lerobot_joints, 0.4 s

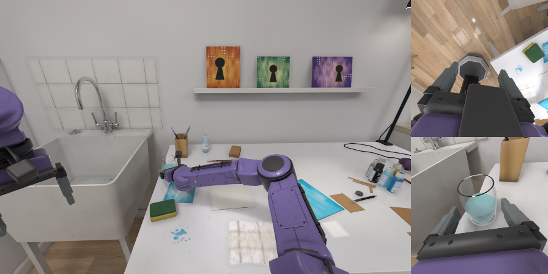R joints 116 59 44 89 9 43 89, 715 -456 53, 89 -29 -36, -31 -95 0, 94. L joints 141 -13 37 45 26 -119 75, 539 -17 255, 0 0 -100, 0 -100 0, 94. Torso joints 532. Camera 114 -68 533, 63 -67 -40, -73 -68 0
{"right_j1.pos": 115.8, "right_j2.pos": 58.7, "right_j3.pos": 43.7, "right_j4.pos": 88.6, "right_j5.pos": 8.7, "right_j6.pos": 42.7, "right_j7.pos": 89.4, "right_grip.pos": 100, "left_j1.pos": 140.8, "left_j2.pos": -12.7, "left_j3.pos": 36.8, "left_j4.pos": 44.6, "left_j5.pos": 26.0, "left_j6.pos": -118.7, "left_j7.pos": 75.0, "left_grip.pos": 100, "t1.pos": 531.7}

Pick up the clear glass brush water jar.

{"right_j1.pos": 107.9, "right_j2.pos": 51.8, "right_j3.pos": 46.5, "right_j4.pos": 75.4, "right_j5.pos": 10.0, "right_j6.pos": 35.5, "right_j7.pos": 94.8, "right_grip.pos": 100, "left_j1.pos": 140.8, "left_j2.pos": -12.7, "left_j3.pos": 36.9, "left_j4.pos": 44.7, "left_j5.pos": 26.0, "left_j6.pos": -118.7, "left_j7.pos": 75.0, "left_grip.pos": 100, "t1.pos": 531.7}
